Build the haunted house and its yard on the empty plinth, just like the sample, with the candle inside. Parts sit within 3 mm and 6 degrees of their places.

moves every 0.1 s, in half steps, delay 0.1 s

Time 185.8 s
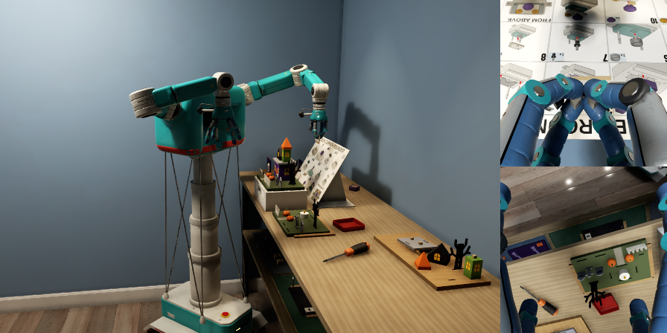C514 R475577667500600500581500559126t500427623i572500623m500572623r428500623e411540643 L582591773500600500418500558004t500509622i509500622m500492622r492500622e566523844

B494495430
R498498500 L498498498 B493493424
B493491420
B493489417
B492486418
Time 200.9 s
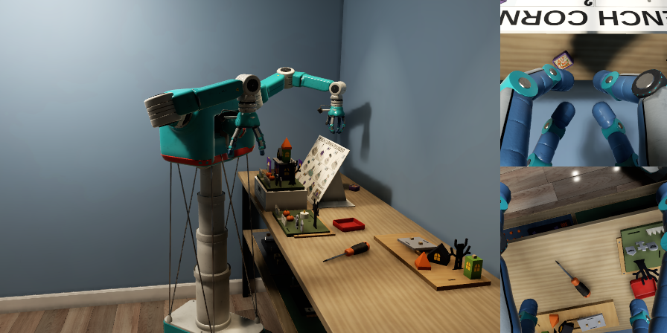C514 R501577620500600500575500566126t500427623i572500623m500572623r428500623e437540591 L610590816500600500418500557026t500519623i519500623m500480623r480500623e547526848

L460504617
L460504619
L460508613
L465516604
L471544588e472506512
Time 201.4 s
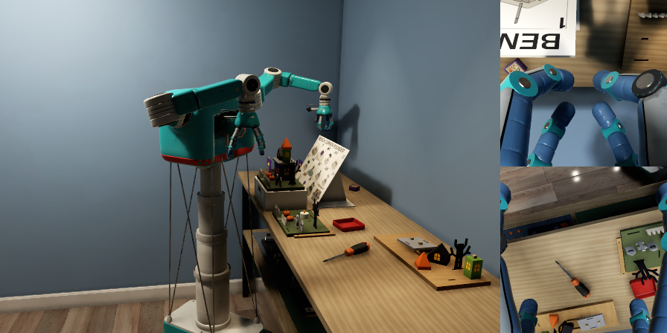C514 R501577620500600500575500566126t500427623i572500623m500572623r428500623e437540592 L600593847500600500418500557026t500519623i519500623m500480623r480500623e530527858

L475572574500500500500e490508506
L479592564e508508500
L479602564e522512496
L479606562e540506487
L479604564e560504477
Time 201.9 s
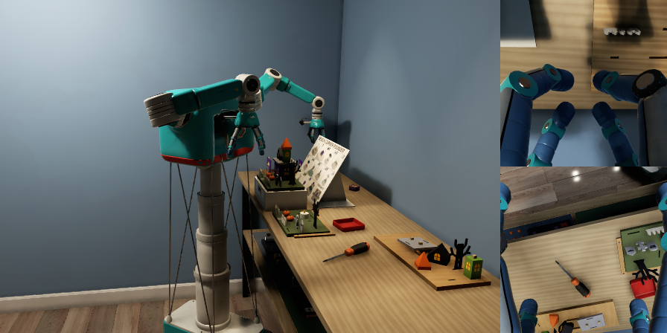C514 R501577620500600500575500566126t500427623i572500623m500572623r428500623e437540592 L594616866500600500418500557026t500519623i519500623m500480623r480500623e529529859

L479598564
L481590560e572534473
L485570546e554540479
L488554534e532540488
L494526516500502498500e516522494
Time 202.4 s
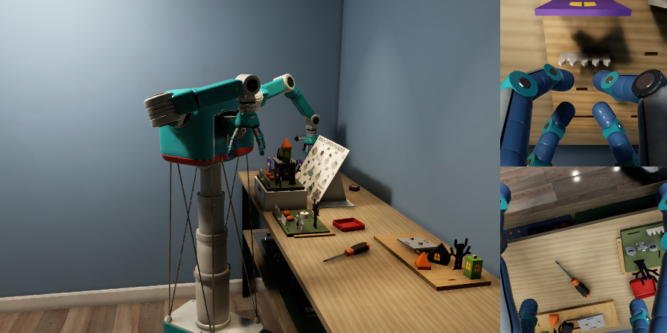C514 R501577620500600500575500566126t500427623i572500623m500572623r428500623e437540592 L589640881500600500418500557026t500519623i519500623m500480623r480500623e545534852

L496506504e502504498
hold
hold
hold
hold
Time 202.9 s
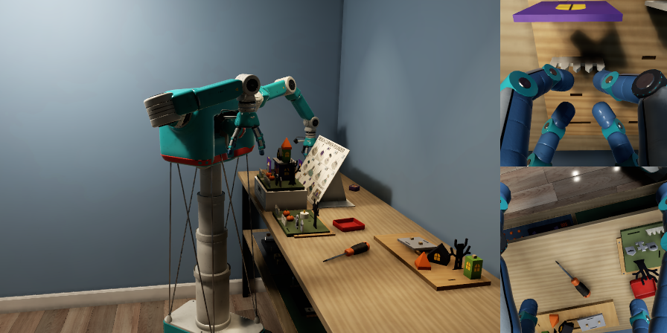C514 R501577620500600500575500566126t500427623i572500623m500572623r428500623e437540592 L589643882500600500418500558026t500519623i519500623m500480623r480500623e547537852

L498498500
hold
L498500500
hold
hold
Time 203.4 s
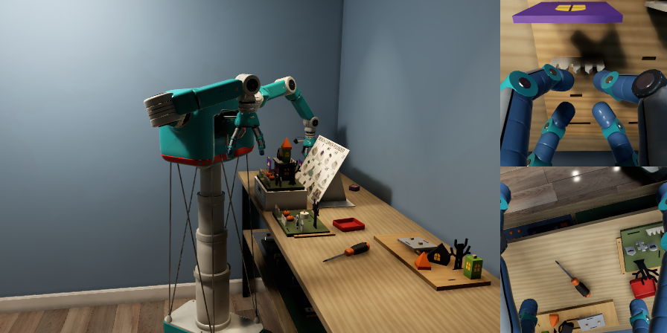C514 R501577620500600500575500566126t500427623i572500623m500572623r428500623e437540592 L589643882500600500418500558026t500519623i519500623m500480623r480500623e547537852

hold
L502520500
L506544500
L506552500
L502548500
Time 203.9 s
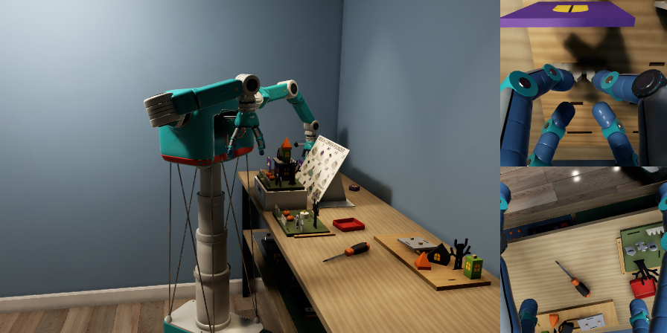C514 R501577620500600500575500566126t500427623i572500623m500572623r428500623e437540592 L589649882500600500418500558026t500519623i519500623m500480623r480500623e550542850

L498536500500500500500
L496526502
hold
L500502500
hold
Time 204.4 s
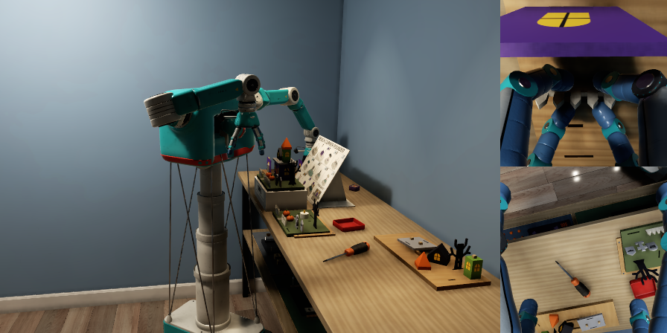C514 R501577620500600500575500566126t500427623i572500623m500572623r428500623e437540592 L589657882500600500418500558026t500519623i519500623m500480623r480500623e552550850

hold
Lt500497500i497500500m500503500r503500500
Lt500496500i496500500m500504500r504500500
Lr504500500
Lt500496500i496500500m500504500r504500500
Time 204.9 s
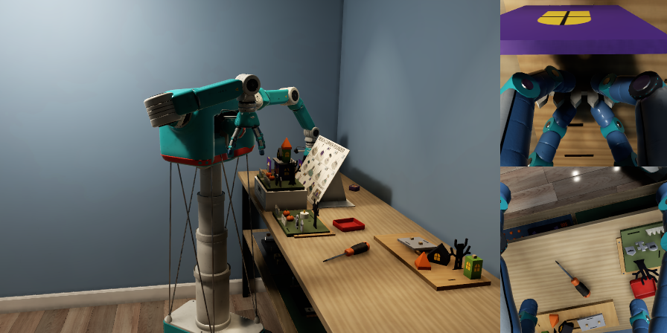C514 R501577620500600500575500566126t500427623i572500623m500572623r428500623e437540592 L589657882500600500418500558020t500516623i517500623m500483623r483500623e552550850

Lt500496500i496500500m500504500r504500500
Li496500500m500504500r504500500
Lt500496500i496500500m500504500r505500500
Lt500496500i495500500m500505500r505500500
Lt500496500i495500500r505500500
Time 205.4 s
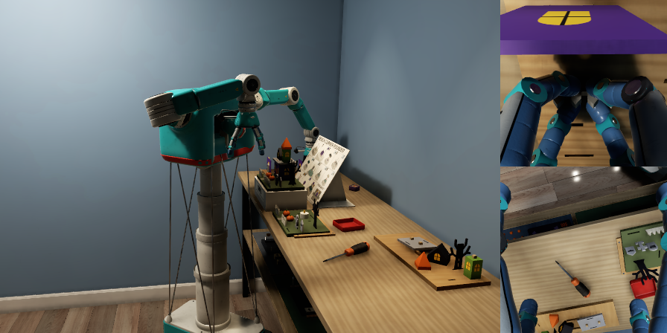C514 R501577620500600500575500566126t500427623i572500623m500572623r428500623e437540592 L589657882500600500418500558010t500511623i512500623m500488623r488500623e552550850

Lt500501500i495500500m500505500r501500500
Lt500498499i496500498m500504498r505500498
Lt500494496i491500494m500509494r510500494
Lt500489494i486500491m500514491r515500491
hold
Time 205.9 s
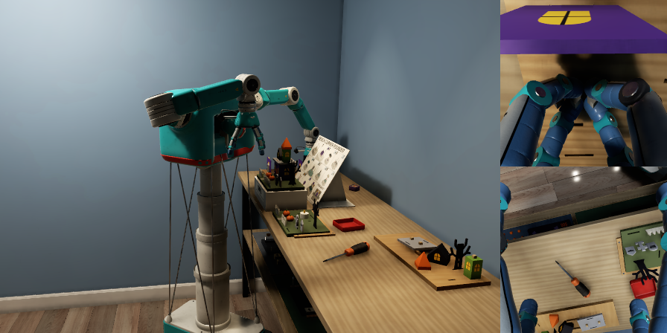C514 R501577620500600500575500566126t500427623i572500623m500572623r428500623e437540592 L589657882500600500418500558006t500510622i509500623m500491623r491500623e552550850

L498494500
L498476500
L498450496e482458512
L496420482e466430518
L494396468
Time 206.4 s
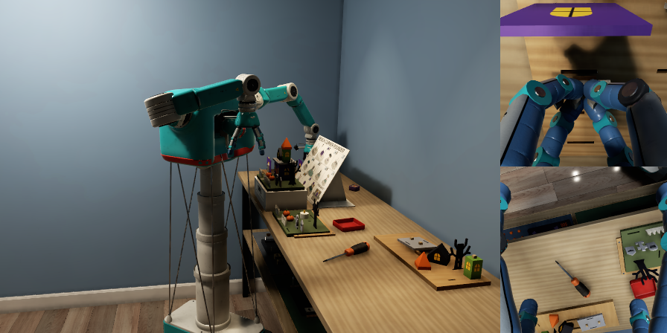C514 R501577620500600500575500566126t500427623i572500623m500572623r428500623e437540592 L589650881500600500418500558005t500509622i509500622m500491622r491500622e550545851

L493384454
L491382444
L491380442
L491380444
L491380444
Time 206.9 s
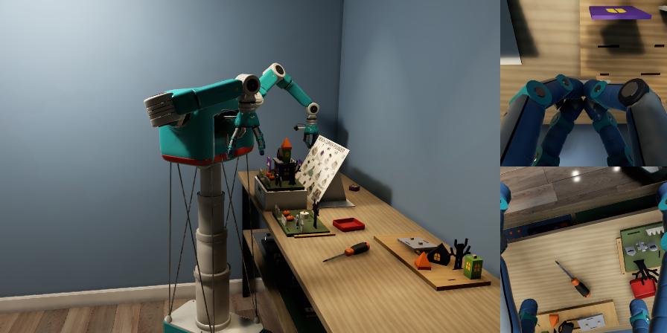C514 R501577620500600500575500566126t500427623i572500623m500572623r428500623e437540592 L587618867500600500418500558005t500509622i509500622m500491622r491500622e533522855

L491380442
L491388440e446470497
L491398434e454480499
L487422416e470484498
L483448396
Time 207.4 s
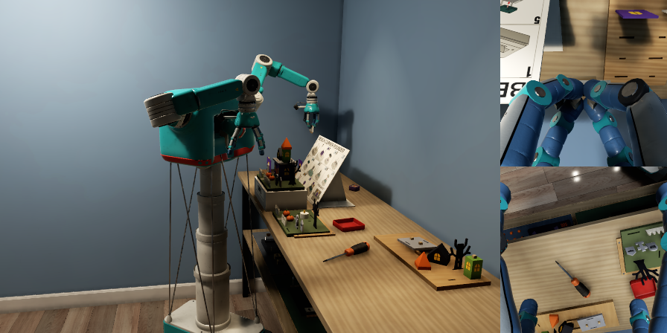C514 R501577620500600500575500566126t500427623i572500623m500572623r428500623e437540592 L584588850500600501418500558004t500509622i509500622m500491622r491500622e517511854

L482474380
L482494374
L480504370498498500500
L478508370
L478508370
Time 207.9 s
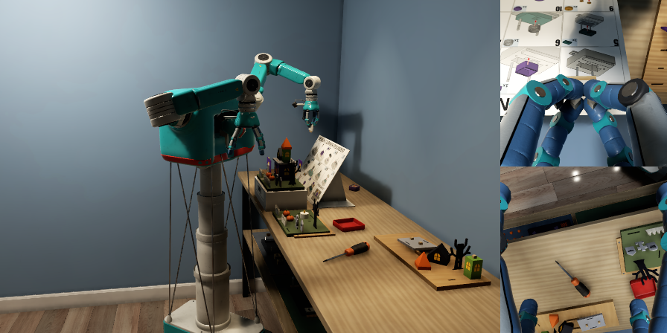C514 R501577620500600500575500566126t500427623i572500623m500572623r428500623e437540592 L579585817500600500418500558004t500509622i509500622m500491622r491500622e518509853

L478508370
L478510370
L478510370
L476508370
L476508370e633602422
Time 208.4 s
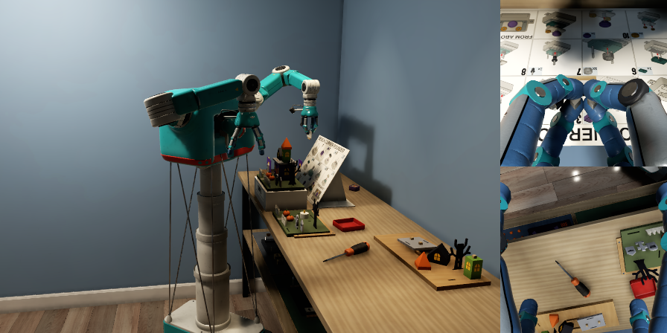C514 R501577620500600500575500566126t500427623i572500623m500572623r428500623e437540592 L572587781500600500418500558004t500509622i509500622m500491622r491500622e544524850

L474508368e623588394
L474510370500500500500e606572375
L472518372i487501492r513501493
L470524372
L470532374i487501492r513501493
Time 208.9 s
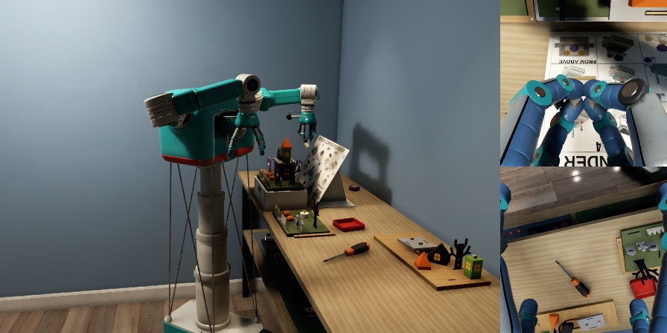C514 R501577620500600500575500566126t500427623i572500623m500572623r428500623e437540592 L566591746500600500418500557004t500509622i509500622m500491622r491500622e574547821

L470538378i487501493r513501493
L470548382i487501493r513501493
L470558388i487501493r513501493
L470566392i487501492r513501492
L469570396i487501492r513501493
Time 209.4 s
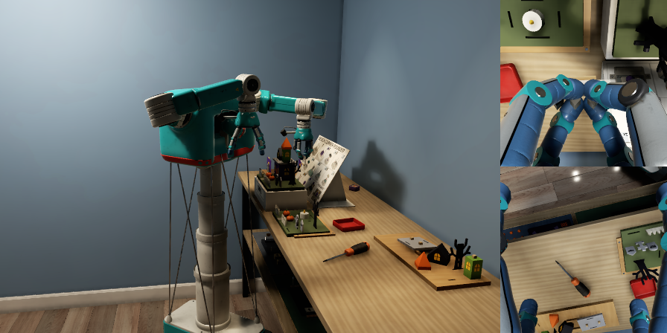C514 R501577620500600500575500566126t500427623i572500623m500572623r428500623e437540592 L558605713499600501418499557004t500509622i509500622m500491622r491500623e581559784

L469572396i487501492r513501493
L469572396i487501492r513501492
L467570396i487501492r513502492
L465570397498500498500i487502492r513502492
L463570397i487502493r513502493
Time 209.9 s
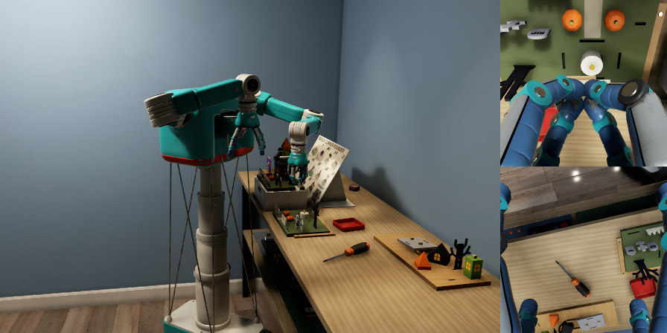C514 R501577620500600500575500566126t500427623i572500623m500572623r428500623e437540592 L549625684499600501418499557005t500509622i508500622m500491622r491500622e572570756

L461570399i487502493r513502493
L463572407i487502493r513502493
L467572422i487502492r513502493
L479558454i487502492r513502493
L492542482i487502492r513502492
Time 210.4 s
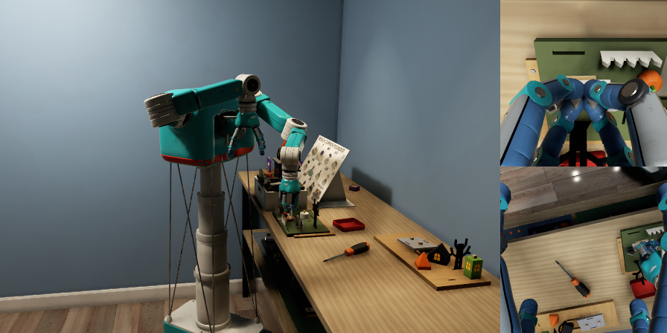C514 R501577620500600500575500566126t500427623i572500623m500572623r428500623e437540592 L540645660500600501418500557005t500509622i509500622m500491622r491500623e550578732

L500526496i487502492r513502492
L500512498i487502492r513502492
L498504500i487502492r513502492
L498502500i487502492r513502492
Li487502493r513502493
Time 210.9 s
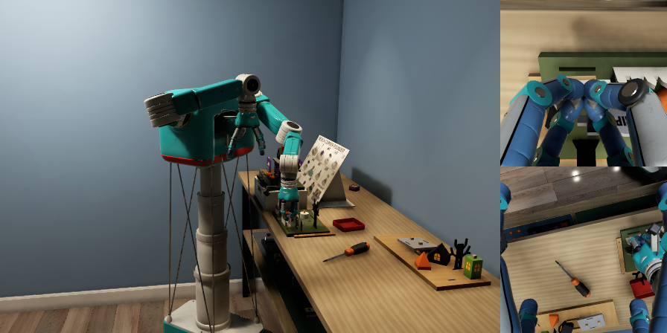C514 R501577620500600500575500566126t500427623i572500623m500572623r428500623e437540592 L539651658500600500418500557005t500509622i508500622m500491622r491500622e544581729

Li487502493r513502493
Li487502492r513502493
L498496502i487502492r513502493
Li487502492r513502492
Li487502492r513502492
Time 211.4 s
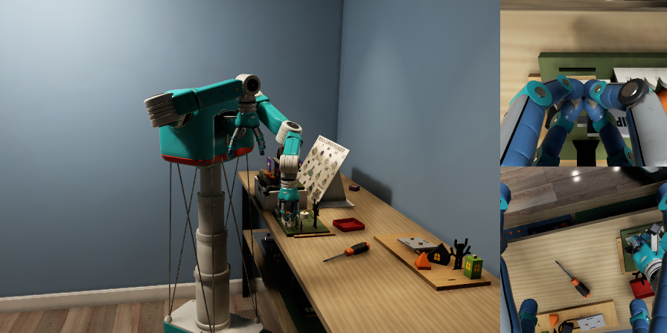C514 R501577620500600500575500566126t500427623i572500623m500572623r428500623e437540592 L539651658500600500418500557005t500509622i508500622m500491622r491500623e544581729

Li487502492r513502492
Li487502492r513502493
Li487502492r513502493
Li487502492r513502492
Li487502492r513502492
Li487502492r513502492
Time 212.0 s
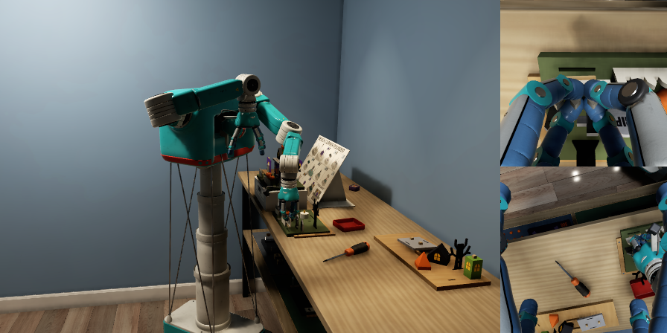C514 R501577620500600500575500566126t500427623i572500623m500572623r428500623e437540592 L539651658500600500418500557005t500509622i508500622m500491622r491500623e544581729

Li487502492r513502492
Li487502492r513502492
Li487502492r513502492
Li487502492r513502492
L498502500502502498500i487502492r513502492
L498504500502504496500i487502492r513502492
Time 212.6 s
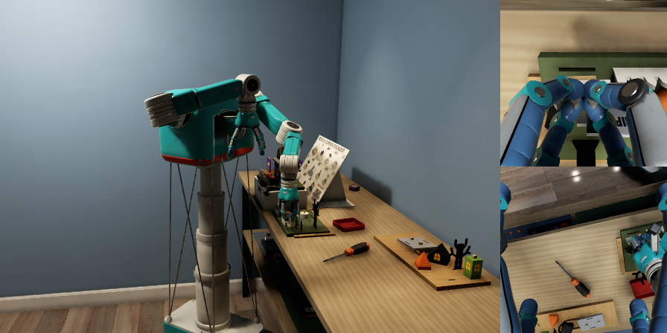C514 R501577620500600500575500566126t500427623i572500623m500572623r428500623e437540592 L539651658500600500418500557004t500509622i508500622m500491622r491500622e544581729

L498506500i487502492r513502492
L498506500i487502492r513502492
L498502500502500500500i487502492r513502492
Li487502492r513502493
Li487502492r513502493
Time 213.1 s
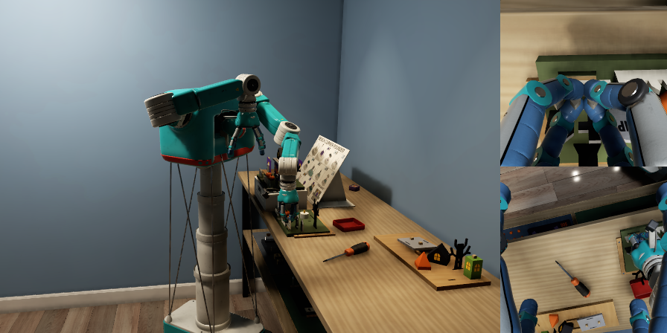C514 R501577620500600500575500566126t500427623i572500623m500572623r428500623e437540592 L539653658502600502419500558004t500509622i508500622m500491622r491500622e542581728

L500498502i487502492r513502493
Li487502492r513502492
Li487502492r513502492
L498496500i487502492r513503492
L498486500i487502492r513503492
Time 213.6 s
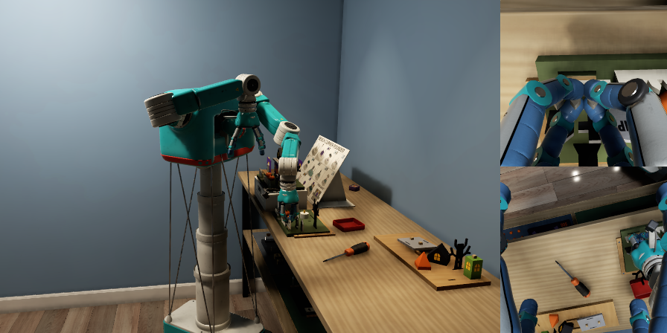C514 R501577620500600500575500566126t500427623i572500623m500572623r428500623e437540592 L539653658502600502419500558004t500509622i508500622m500491622r491500622e542581728

L498476502i487503492r513503492
L500472502i487503492r513503492
L500474500i487503492m500512493r513503492
L498482500i487503492r513503493
Li487503492r513503493
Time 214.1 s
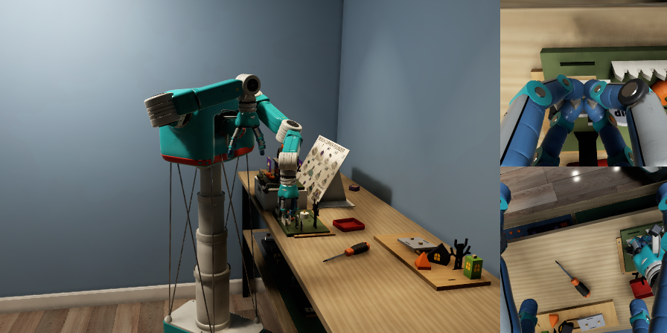C514 R501577620500600500575500566126t500427623i572500623m500572623r428500623e437540592 L539647658502600502419500558005t500509622i508500622m500491622r491500622e544579728

Li487503492r513503493
L500498502i487503492r513503492
Li487503492r513503492
Li487503492r513503492
L500498502i487503492r513503492 B500500499
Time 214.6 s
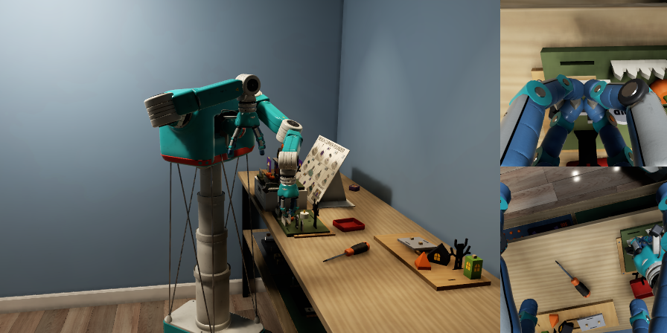C514 R501577620500600500575500566126t500427623i572500623m500572623r428500623e437540592 L539647658502600502419500558005t500509622i508500622m500491622r491500622e544579728

R496496500 L502498504500498500500i487503492r513503492 B500500496
R490496498500502500500 L504498506i487503492r513503492 B500500490
R482498496500504500500 L504496508500498500500i487503492r513503492 B500500485
R478498496500504500500 L502496508i487503492r513503492 B500499482
R482496496500504500500 L506496512500496500500i487503492r513503492 B500499480
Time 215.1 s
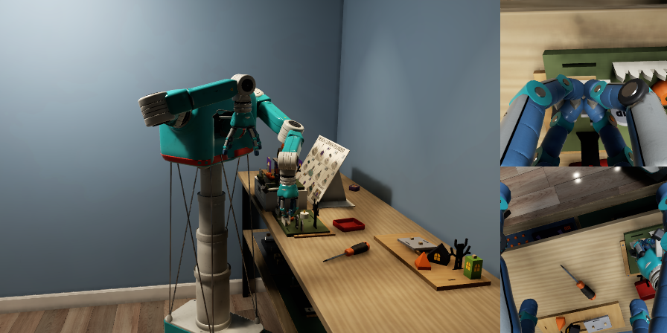C514 R495577618500600500578500562126t500427623i572500623m500572623r428500623e431540592 L538647657501600502420500560004t500509622i508500622m500491622r491500622e546579728

R488498496 L512498514500494500500i487503492r513503493 B500498479
R492498498 L515498515500494500500i487503492r513503493 B500497481
R496498498 L513498515500494500500i487503492r513503493 B500496483
R502496500 L511496515500494500500i487503492r513503492 B500495486
R504496502500498500500 L511496513500494500500i487503492r513503492 B500495490
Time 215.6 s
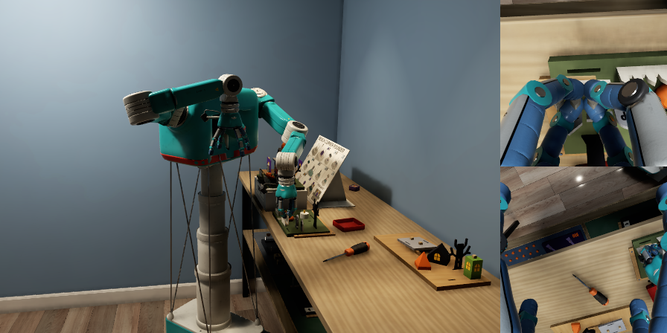C514 R486577616500600500583500556126t500427623i572500623m500572623r428500623e419539596 L537647656501600502421500561004t500509622i508500622m500491622r491500623e550580725

R508498501500496500500 L511498511500494500500i487503492r513503492
R512498501500496500500 L507498511i487503492r513503492
R512498503 L505496510500498500500i487503492r513503492
R508498503500498500500 L505496506i487503492r513503492
R504496502 L502498504500498500500i487503492r513503493
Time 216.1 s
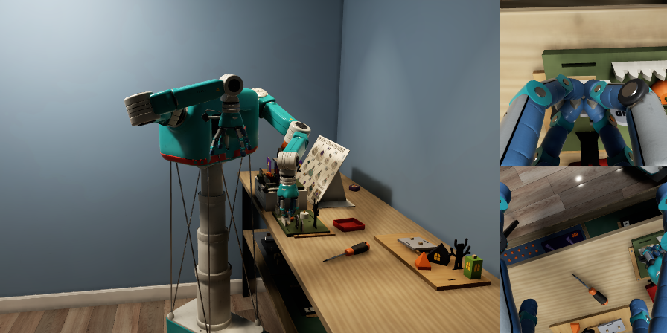C514 R487577616500600500582500557126t500427623i572500623m500572623r428500623e420540596 L539647658501600502419500559004t500509622i508500622m500491622r491500622e553581727

Li487503492r513503493
Li487503492r513503493
R498498502 Li487503492r513503492
Li487503492r513503492
Li487503492r513503492
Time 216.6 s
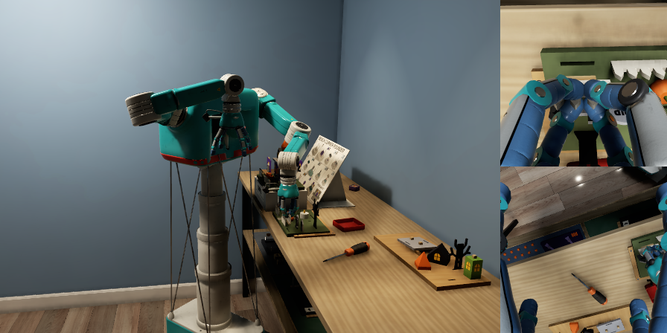C514 R488577616500600500582500557126t500427623i572500623m500572623r428500623e421540596 L539647658501600502419500559004t500509622i508500622m500491622r491500622e554581727

Li487503492r513503492 B500500500
L498508502i487503492r513503492
L498520502i487503493r513503493
L498524502i487503493r513503493
L498524502500498498500i487503493r513503493
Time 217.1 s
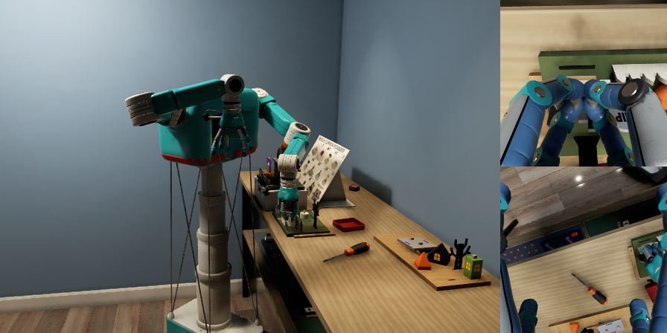C514 R488577616500600500582500557126t500427623i572500623m500572623r428500623e421540596 L539650658501600502419500559004t500509622i509500622m500491622r491500622e553582727

L498518502t500491495i487503492r513503492
L498512500500500500500i487503492r513503492
L498510500i487503492r513503492
L498508500i487503492r513503492
L498506502i487503492r513503492
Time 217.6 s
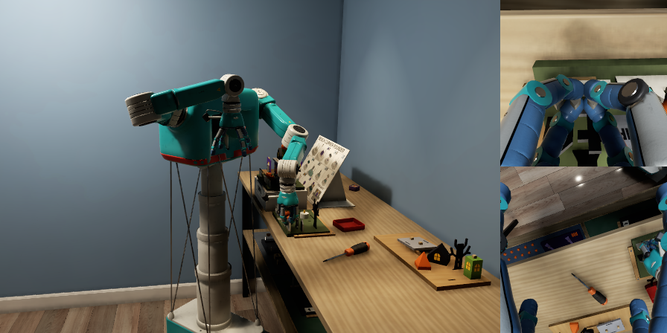C514 R488577616500600500582500557126t500427623i572500623m500572623r428500623e421540596 L539655658502600502419500558004t500509622i508500622m500491622r491500622e551585727

L498506502i487503492r513503492
Li487503492r513503492
L500500500i487503492r513503492
Li488503492r513503492
Li488503493m499511494r513503493
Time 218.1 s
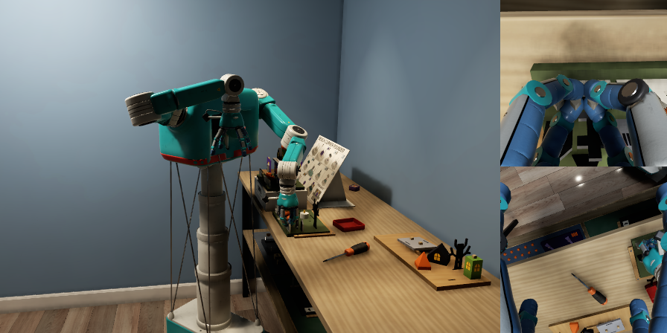C514 R488577616500600500582500557126t500427623i572500623m500572623r428500623e421540596 L539657658502600502419500558004t500509622i508500622m500491622r491500622e550585727

Lt500492496i489503494m499510495r511503494
Lt500497498i495501498m500504498r505501498
Lt500501500i501500500m500499500r499500500
Lt500502500i502500500m500498500r498500500
Lt500503500i503500500m500497500r497500500
Lt500504500i504500500m500496500r496500500
Lt500504500
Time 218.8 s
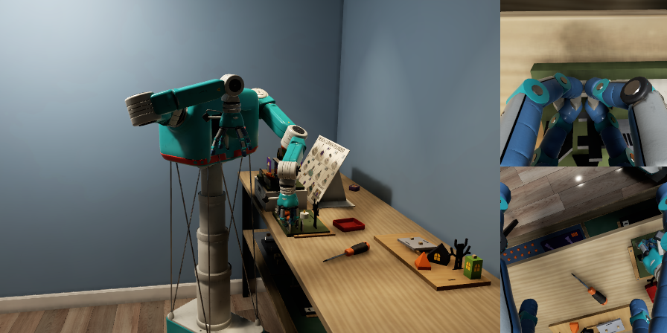C514 R488577616500600500582500557126t500427623i572500623m500572623r428500623e421540596 L539657658502600502419500558009t500511622i511500622m500489623r489500623e550585727

Lt500502500i503500500m500497500
Lt500502500i503500500r497500500
Lm500498500
L498496500t500503501i504500501m500497501r496500501
L498478502t500504501i505500501m500496501r496500501
L498456502
